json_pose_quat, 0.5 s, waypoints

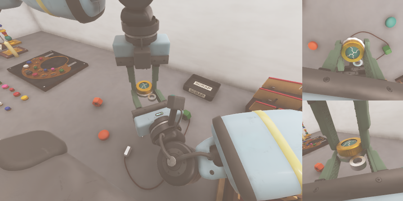R 458 180 904, 66 76 0, 76 -66 1, 50. L 456 178 933, 1 0 -100, 53 -85 0, 45. Base. Head 28 47. Camera 230 37 1153, 60 32 -73, 47 -88 0
{"right": {"position": [0.458, 0.180, 0.904], "rotation": [0.290, -0.641, -0.297, -0.645], "gripper": 0.050}, "left": {"position": [0.456, 0.178, 0.933], "rotation": [0.001, 0.961, 0.277, 0.004], "gripper": 0.045}, "base": [0.000, 0.000, 0.000], "head": [0.486, 0.819]}

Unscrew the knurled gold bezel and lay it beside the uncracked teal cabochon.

{"right": {"position": [0.458, 0.180, 0.905], "rotation": [0.292, -0.642, -0.295, -0.645], "gripper": 0.034}, "left": {"position": [0.456, 0.178, 0.932], "rotation": [0.004, 0.703, 0.711, 0.000], "gripper": 0.028}}
